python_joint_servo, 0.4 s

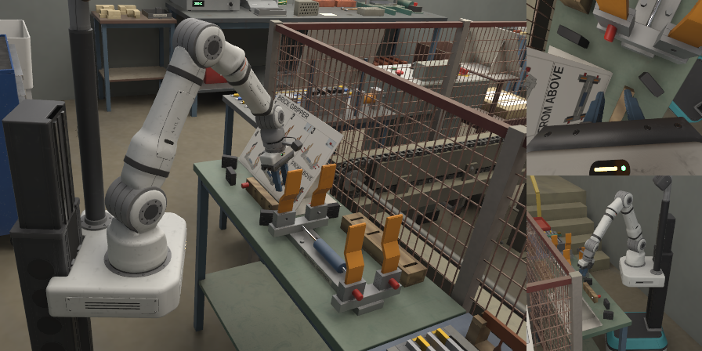R joints -44 22 115 -22 36 101, 456 306 929, 27 -6 -96, -63 -77 -13, 32. Torso joints 461. Base. Camera 236 -1028 1657, 10 88 -46, 99 -7 9
arm.servo_j([-0.760, 0.381, 2.010, -0.393, 0.631, 1.766])
arm.gripper.move(0.032)
torso.move(0.461)
base.move(0.000, 0.000, 0.000)

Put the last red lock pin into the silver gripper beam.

arm.servo_j([-0.898, 0.378, 2.056, -0.369, 0.540, 1.325])
